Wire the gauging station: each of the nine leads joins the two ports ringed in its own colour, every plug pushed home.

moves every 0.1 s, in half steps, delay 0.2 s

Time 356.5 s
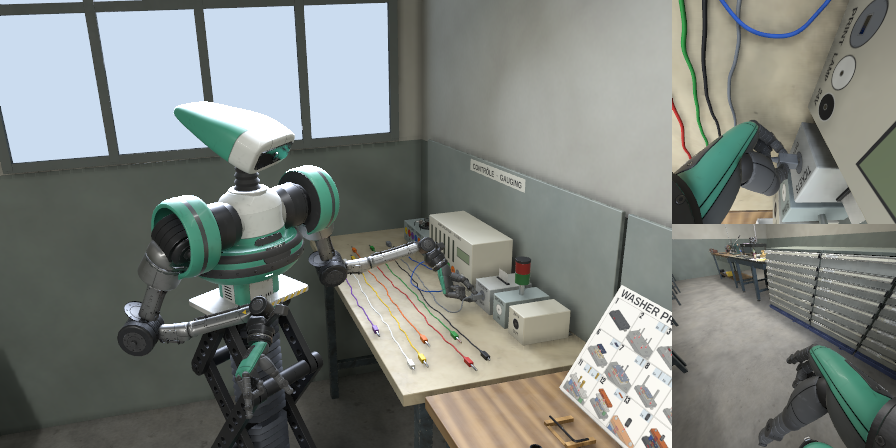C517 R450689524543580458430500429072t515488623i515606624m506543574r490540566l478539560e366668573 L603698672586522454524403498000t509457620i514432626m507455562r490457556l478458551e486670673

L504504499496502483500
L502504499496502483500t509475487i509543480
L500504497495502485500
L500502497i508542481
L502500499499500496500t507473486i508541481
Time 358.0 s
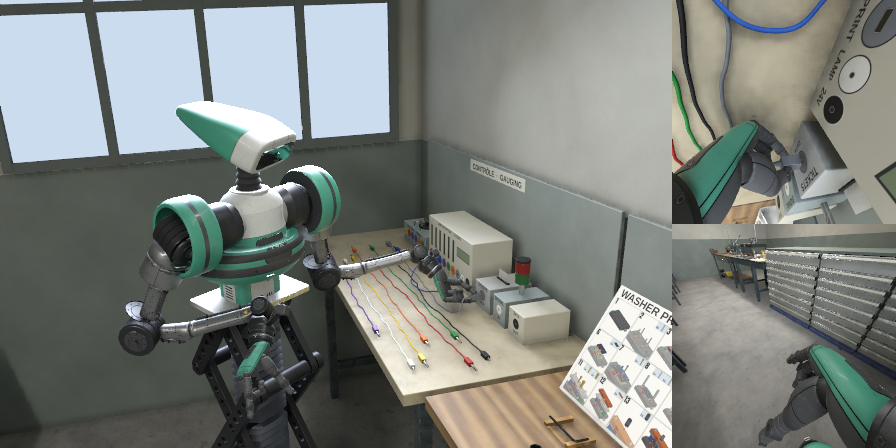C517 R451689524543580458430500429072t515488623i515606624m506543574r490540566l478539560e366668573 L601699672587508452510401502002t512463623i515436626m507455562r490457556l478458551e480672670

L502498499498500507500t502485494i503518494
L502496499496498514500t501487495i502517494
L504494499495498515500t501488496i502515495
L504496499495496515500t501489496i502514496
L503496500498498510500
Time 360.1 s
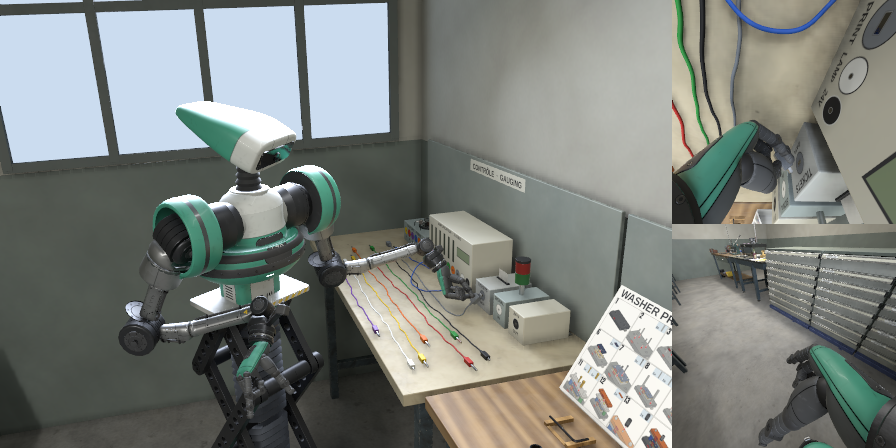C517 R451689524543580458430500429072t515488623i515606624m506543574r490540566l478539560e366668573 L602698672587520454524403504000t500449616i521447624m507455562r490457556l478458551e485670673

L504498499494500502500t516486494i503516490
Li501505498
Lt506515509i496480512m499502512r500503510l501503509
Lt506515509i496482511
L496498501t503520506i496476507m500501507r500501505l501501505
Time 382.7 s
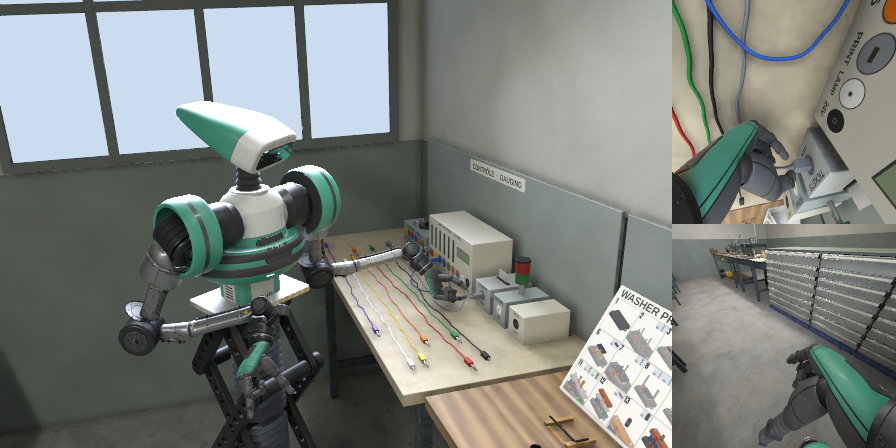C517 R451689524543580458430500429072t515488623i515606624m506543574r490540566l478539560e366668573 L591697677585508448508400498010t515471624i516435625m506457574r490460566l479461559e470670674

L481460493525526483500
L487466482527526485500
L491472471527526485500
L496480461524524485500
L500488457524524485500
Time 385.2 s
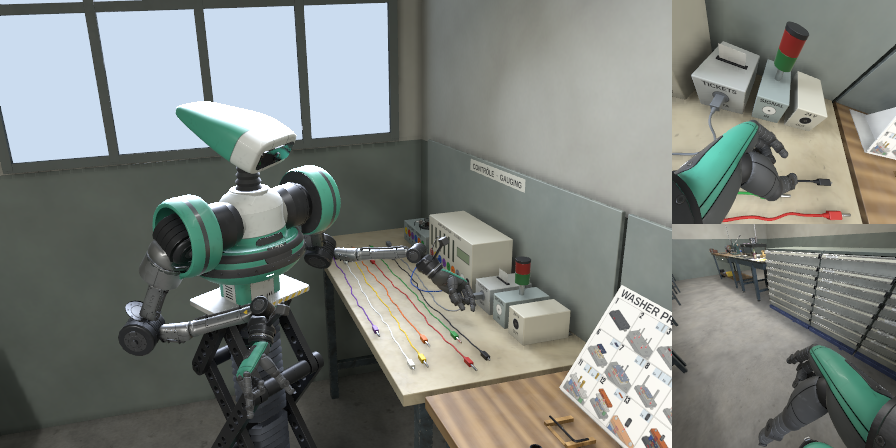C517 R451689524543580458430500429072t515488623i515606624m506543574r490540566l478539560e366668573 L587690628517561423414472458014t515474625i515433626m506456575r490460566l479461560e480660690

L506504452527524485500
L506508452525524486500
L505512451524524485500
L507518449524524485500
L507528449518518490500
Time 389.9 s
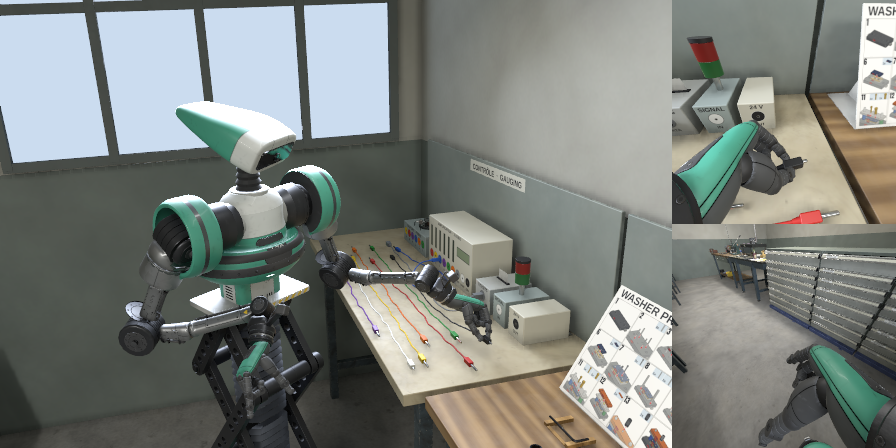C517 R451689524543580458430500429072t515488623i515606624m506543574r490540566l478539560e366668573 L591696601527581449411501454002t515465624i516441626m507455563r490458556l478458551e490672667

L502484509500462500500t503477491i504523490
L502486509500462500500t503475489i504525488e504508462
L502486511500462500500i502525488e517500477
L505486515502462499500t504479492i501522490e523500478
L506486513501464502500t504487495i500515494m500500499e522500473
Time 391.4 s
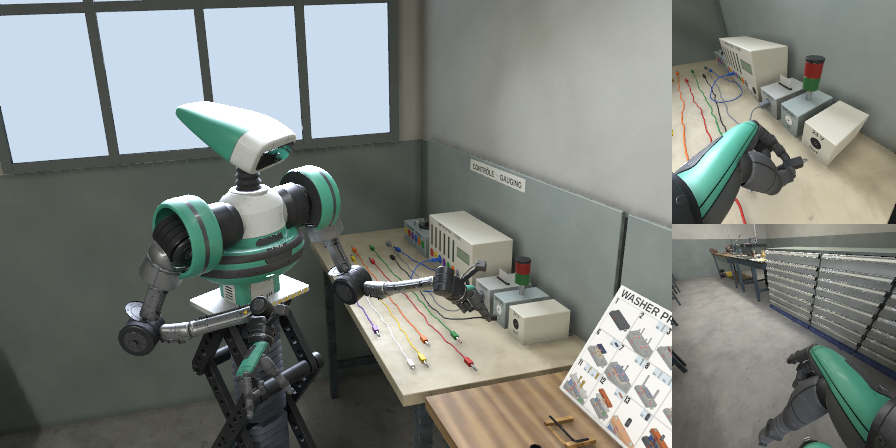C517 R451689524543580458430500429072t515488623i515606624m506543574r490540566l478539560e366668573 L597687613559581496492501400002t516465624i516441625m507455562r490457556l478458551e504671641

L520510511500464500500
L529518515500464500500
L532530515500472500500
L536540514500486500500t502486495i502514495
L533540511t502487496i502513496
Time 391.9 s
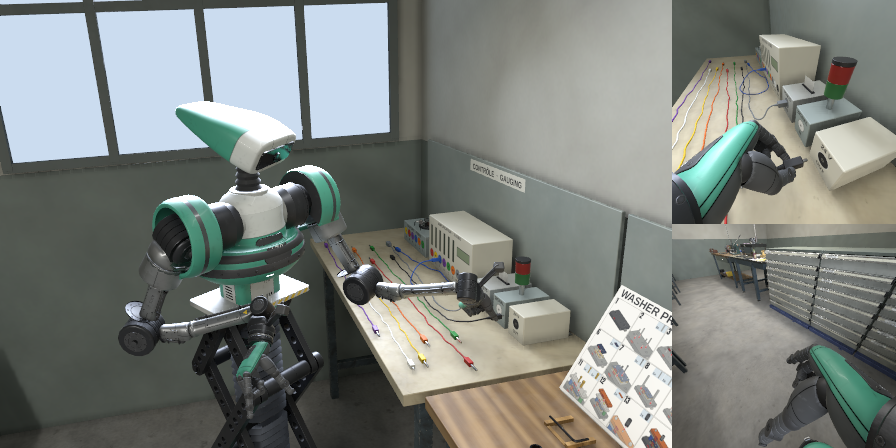C517 R451689524543580458430500429072t515488623i515606624m506543574r490540566l478539560e366668573 L603691617558580515523501403002t516465624i516441625m507455562r490457556l478458551e512666630

L525530507t502485495i503516494
L513518502t502482494i503518493
L504508502t502484495i503516494
Lt502489497i502512496
hold
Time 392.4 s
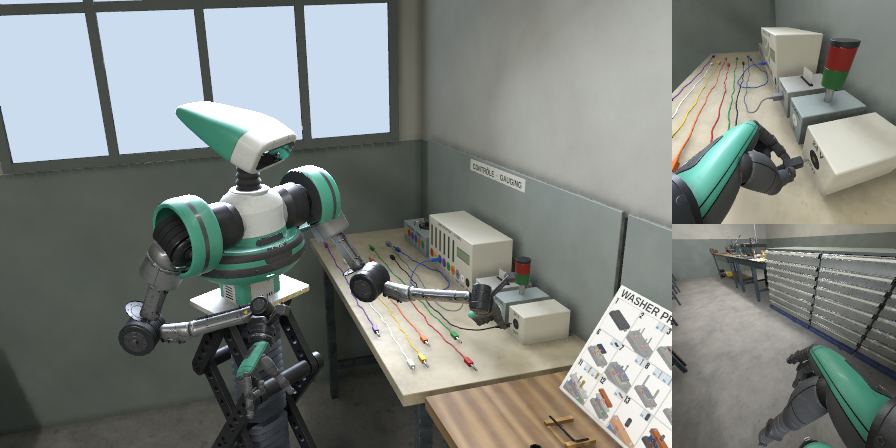C517 R451689524543580458430500429072t515488623i515606624m506543574r490540566l478539560e366668573 L609698619558580516524501403001t516465624i516441625m507455562r490457556l478458551e515664629

hold
L503498500498506501500t501488496
L506498500498510501500
L508498503
L511500504
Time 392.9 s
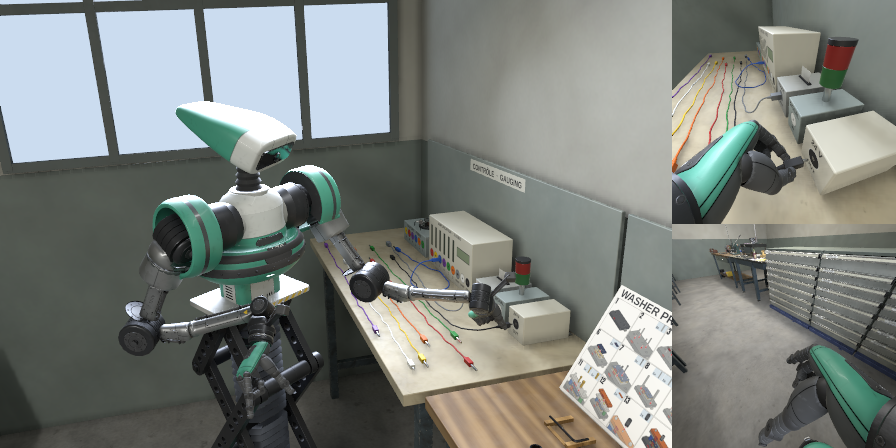C517 R451690524543580458430500429072t515488623i515606624m506543574r490540566l478539560e366668573 L609698619558581513521501402002t516465625i516441626m507455562r490457556l478458551e515665630

L513500502
L511498501
L510498502
L507498502
L506498500t502487496i502514495
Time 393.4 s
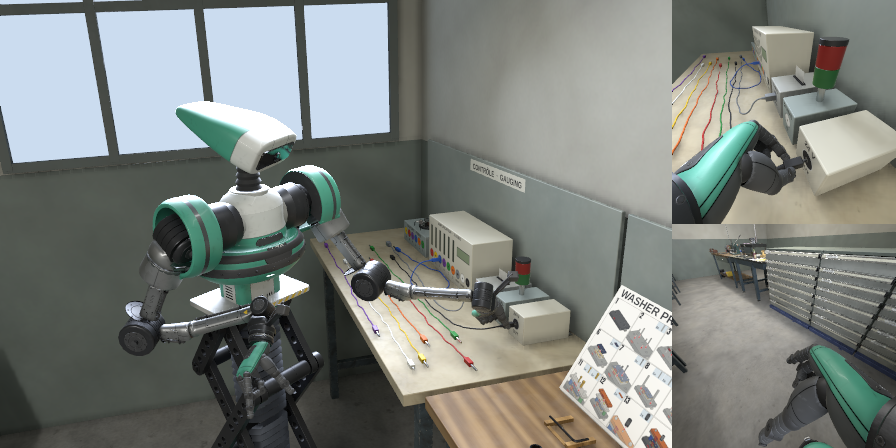C517 R451689524543580458430500429072t515488623i515606624m506543574r490540566l478539560e366668573 L612698619557581513520501402002t516465624i516441626m507455562r490457556l478458551e516664630

Lt503485495i503516494
Lt503482494i503518493
Lt504480492i504521491
Lt504476490i505524489
L504500499t504476490i504526488
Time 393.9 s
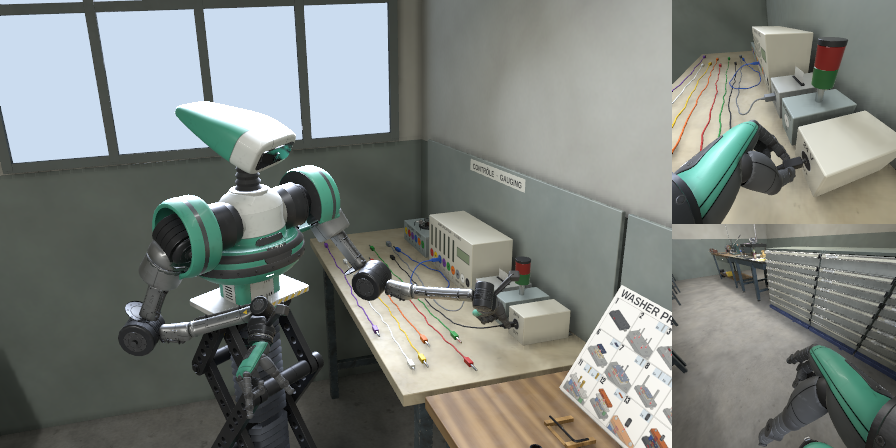C517 R451689524543580458430500429072t515488623i515606624m506543574r490540566l478539560e366668573 L612698619557581513520501402001t516464624i517441626m507455562r490457556l478458551e517663630

L506502495500500500500t503476490
L509502495501496502500t503478492i504523490
L510500496503492500500t504476490i505525489
L510498496502492499500i504525488
L509500498
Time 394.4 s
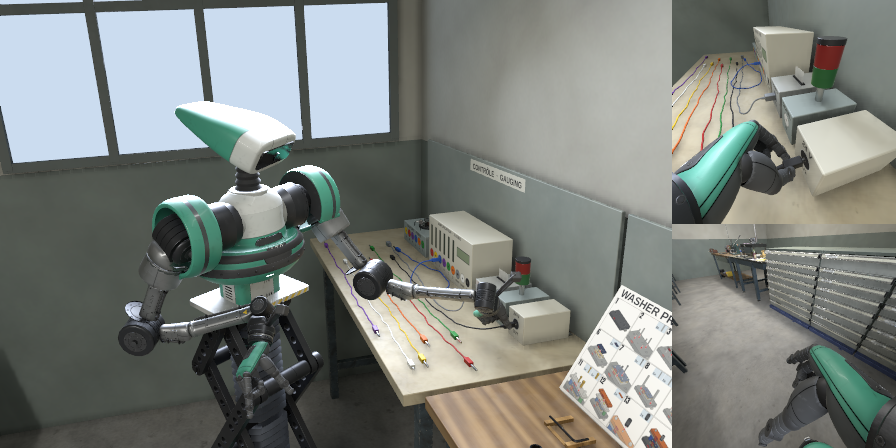C517 R451689524543580458430500429072t515488623i515606624m506543574r490540566l478539560e366668573 L613698619556581515523502403001t516464624i517441626m507455562r490457556l478458551e518662628

Li505525489
hold
hold
L511500501500496500500
L514498501502494499500t505470486i507532483m500500501
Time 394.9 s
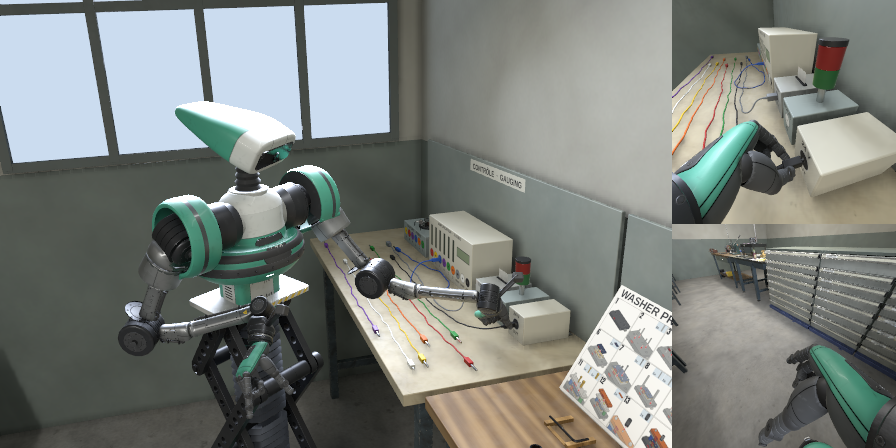C517 R451689524543580458430500429072t515488623i515606624m506543574r490540566l478539560e366668573 L613698619557581516525502403001t516464624i516441625m507455562r490457556l478458551e519661627

L511498501502494499500t505469485i507533482
Lt506468485i507534482
hold
hold
L514502501502496499500t507467483i508535480
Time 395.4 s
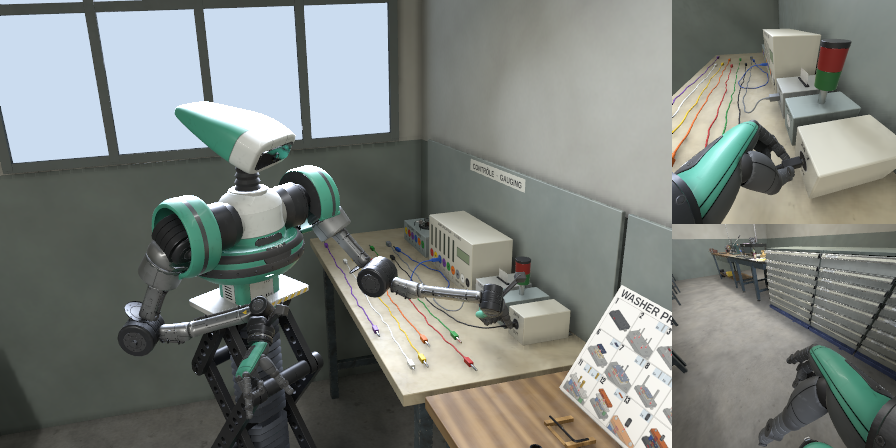C517 R451689524543580458430500429072t515488623i515606624m506543574r490540566l478539560e366668573 L614697619556581519529503404000t515463624i516441625m507455563r490457556l478458551e521659625

L518502500502492499500t507465482i508537479
L518500500
Li508537479
hold
hold
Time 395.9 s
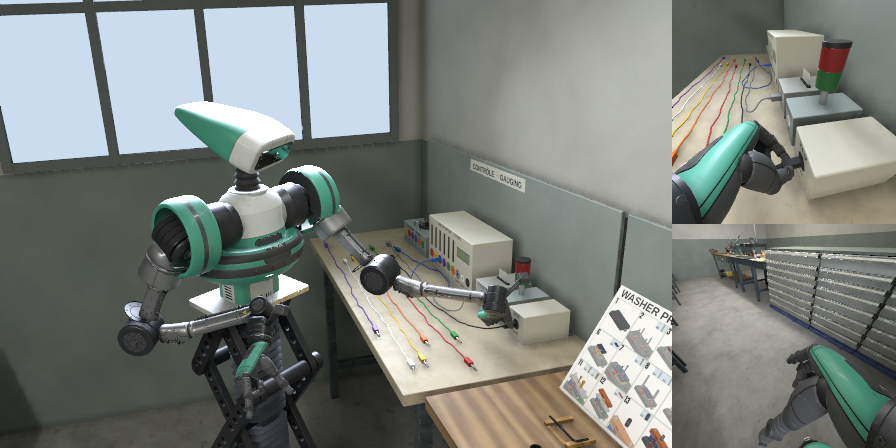C517 R451689524543580458430500429072t515488623i515606624m506543574r490540566l478539560e366668573 L615698619555581522533503406000t514463624i516441626m507455563r490457556l478458551e523657623

L516502500500498497500
L517504498502496499500
L517500501502496499500
L517494504500496497500
L517496504t509467483
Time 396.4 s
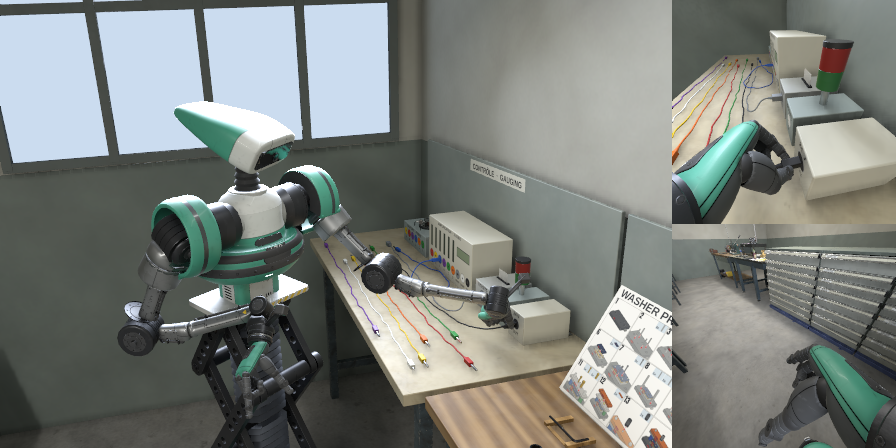C517 R450689524543580458430500429072t515488623i515606624m506543574r490540566l478539560e366668573 L615698619554580524535504406000t514462623i515440626m507455563r490457556l478458551e524655622

L516500500
Lt508466482
hold
hold
L511502501t504482493i504521492
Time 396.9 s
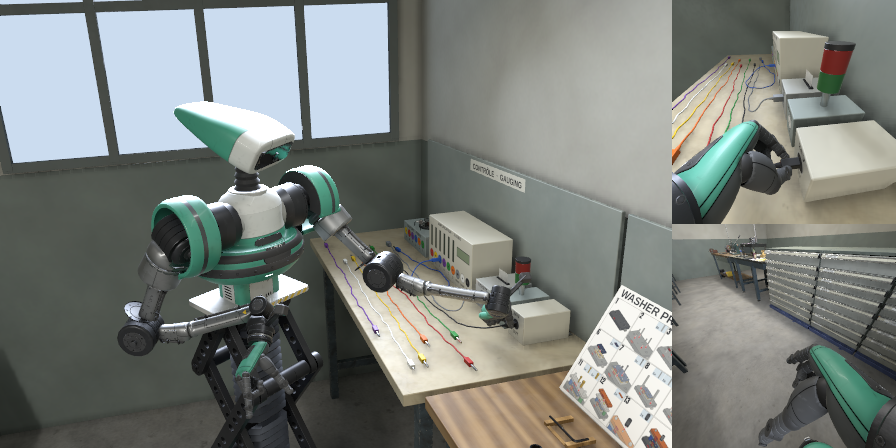C517 R450689524543580458430500429072t515488623i515606624m506543574r490540566l478539560e366668573 L616697619555580525537504407000t511461623i515439626m507455563r490457556l478458551e525654622

L507502502t501501500i500501500
L504500502500502500500t501501500i500499500
L500500503t501502500
L497502503t501502500i499499499
L491500502t501503500i499498499
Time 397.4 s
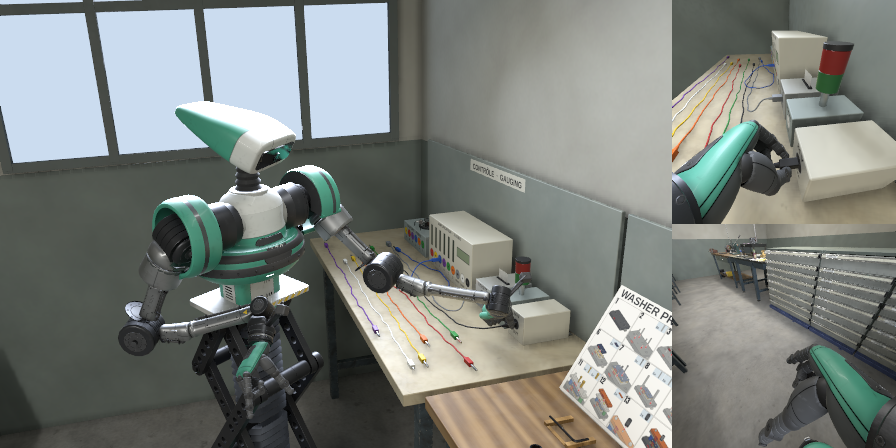C517 R451690524543580458430500429072t515488623i515606624m506543574r490540566l478539560e366668573 L616697619555580524536504407002t511463623i515437626m507455563r490457556l478458551e525655622

L485490497t502509500i499494499m500502503r500502503l500501501
L475480493t503510501i500497500m500501503r500503504l501502505
L461470486t503506501m500501507r500500505l500501504
L449462481r500501504l500501503
L434458472i500501500r500500502l500500502
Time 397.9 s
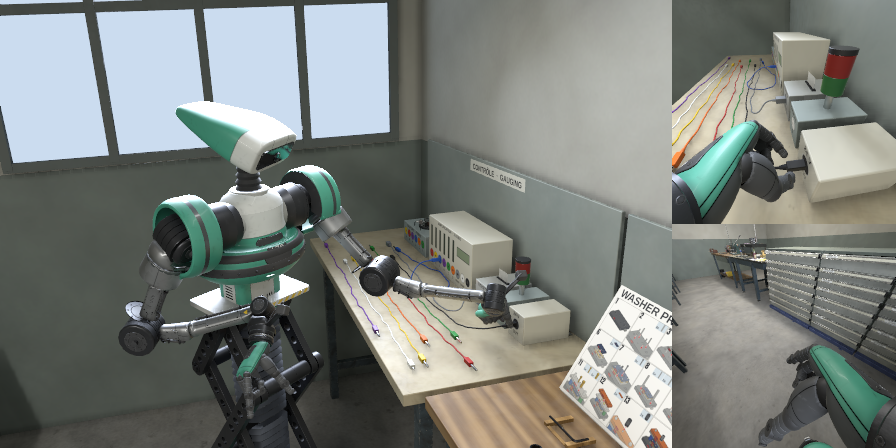C517 R451689524543580458430500429072t515488623i515606624m506543574r490540566l478539560e366668573 L611694618555580524536503407014t514473624i515432626m507457567r490459560l479460555e520659624

L427460468m499500502r500500502
L430466468m499500502r500500502l500500502e450522479
L440472473m500500502r500500502e443516462
L450478479m500500502r500500502l500500502e449510459
L463484485m500500502r500500502e461506470
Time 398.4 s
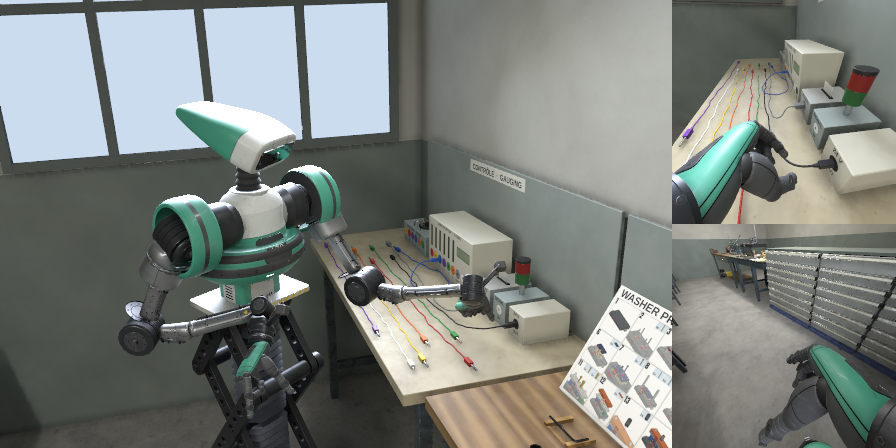C517 R451689524543580458430500429072t515488623i515606624m506543574r490540566l478539560e366668573 L594684611555580524536503407013t515473624i515433626m506457572r490459564l478460558e508665620

L478492493l501500501e480502483
Lm500499501
Ll501501501
L502500499500498500500
hold
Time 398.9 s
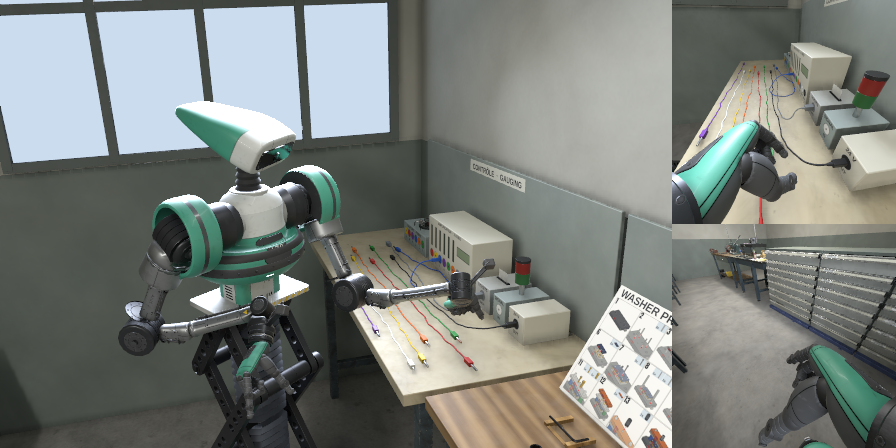C517 R451689524543580458430500429072t515488623i515606624m506543574r490540566l478539560e366668573 L588682609555580524536503407013t515473624i515433626m506457574r490459566l479461559e502666616

hold
hold
hold
B500500504
B500500516
B500501533
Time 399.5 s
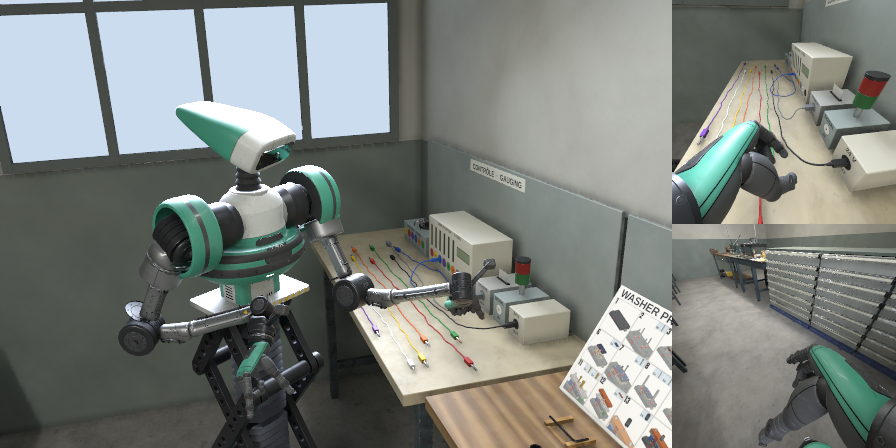C517 R451689524543580458430500429072t515488623i515606624m506543574r490540566l478539560e366668573 L588682609555580525537503407013t515473624i515433626m506456574r490459566l479461560e503666616

B501501549
B501502561
B501502568
B500502571
B500502569
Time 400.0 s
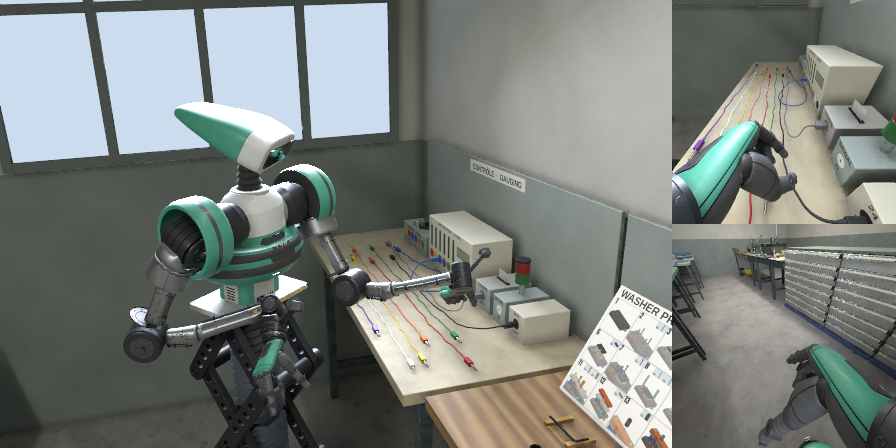C517 R466690528549580466444500417072t515488623i515606624m506543574r490540566l478539560e374668562 L587682636549580534553503415013t515473624i515433626m506456574r490459566l479461560e501666628

B500502562
B500502550
B500501534
B500500517
hold
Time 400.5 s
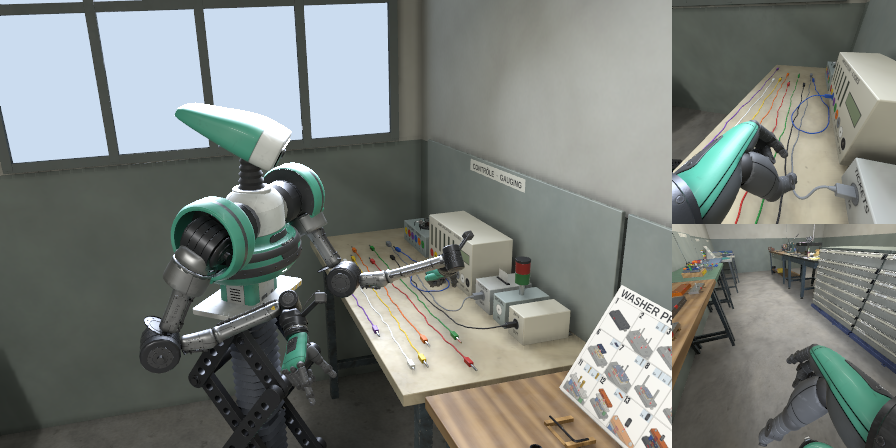C517 R482689537555580477461500408072t515488623i515606624m506543574r490540566l478539560e385668551 L578682667542580543569503428013t515473624i515433626m506456574r490459566l479461560e496666642

L499498498
hold
hold
hold
L498504489500508500500t500501500e490506506
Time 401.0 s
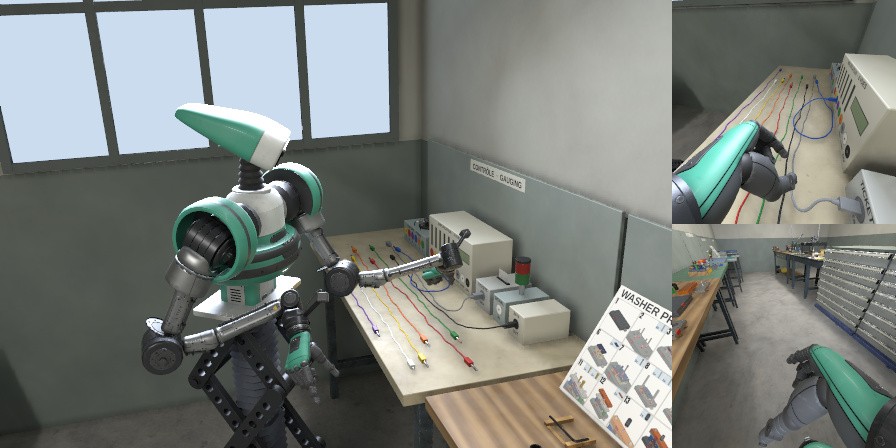C517 R483689537555580477462500407072t515488623i515606624m506543574r490540566l478539560e385668550 L578682667541580544569503428013t515473624i515433626m506456574r490459566l479461560e496666642

L495506476500518500500e481514514
L493506474500528500500e471520525
L494506478500534500500e464524529
L494506484500538500500
L495506488498538501500
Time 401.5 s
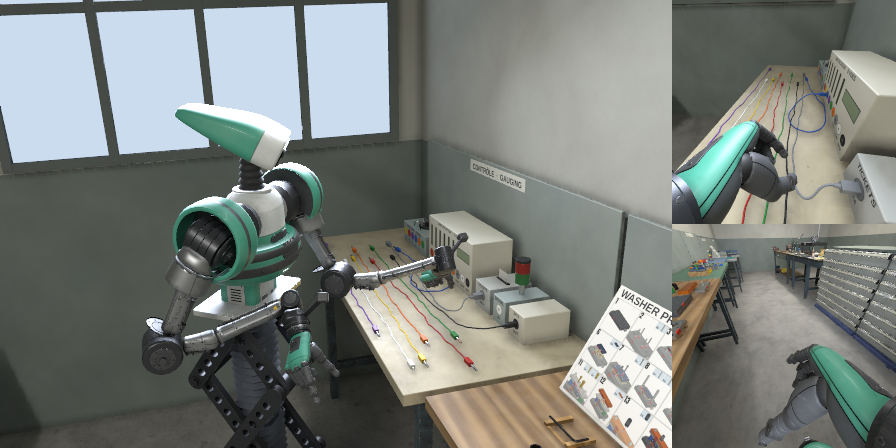C517 R483690537555580477462500407072t515488623i515606624m506543574r490540566l478539560e385668550 L577684662548580536556503417014t515474624i515433626m506456574r490459566l479461560e490670646

L496502490498538501500e465516539
L498502489500538500500e467514544
L497504487500538500500e464514541
L495504488500538500500
L495502488500538500500
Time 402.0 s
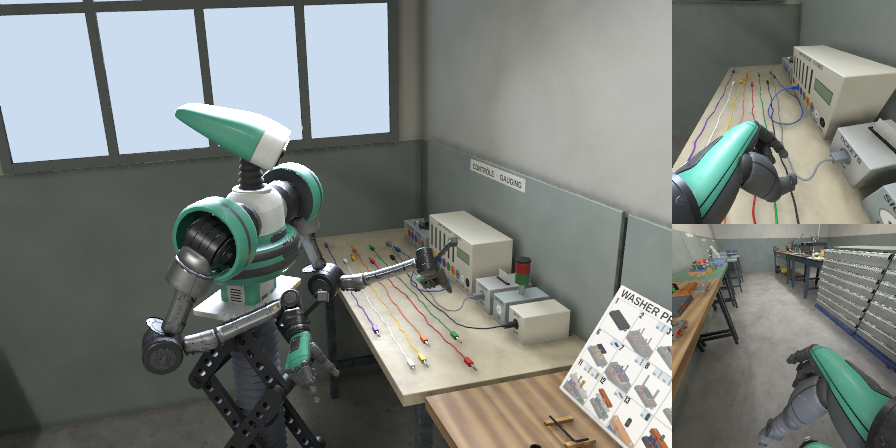C517 R483690537555580477462500407072t515488623i515606624m506543574r490540566l478539560e385668550 L576685658556581517524504403014t515474624i515433626m506456574r490459566l479461560e481674655

L496502490499538498500e471504552
L498504489497538500500e478498566
L499504490498538501500e478496564
L498504491500538500500
L496504490500538500500e466500534
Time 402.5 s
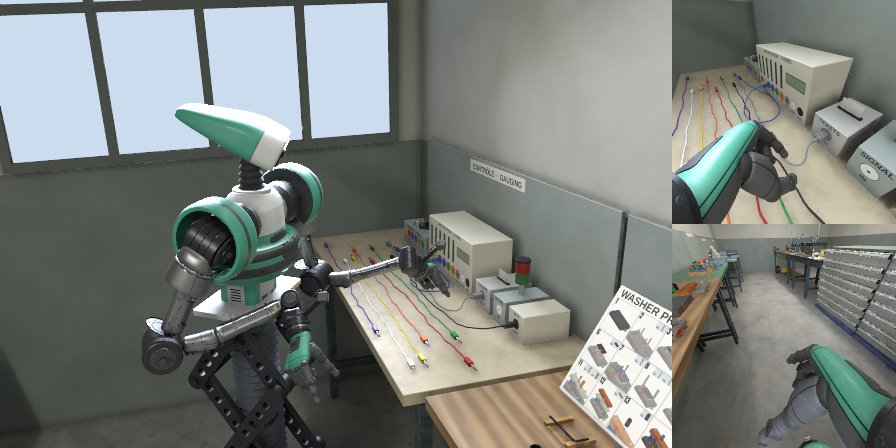C517 R483689537555580477462500407072t515488623i515606624m506543574r490540566l478539560e385667550 L575686654558581496490503401014t515474624i515433626m506456574r490459566l479461560e473675669

L498504489500538500500e468498530
L499504490500538500500
L499504490500538500500
L499506490498538501500
L499506490498538501500
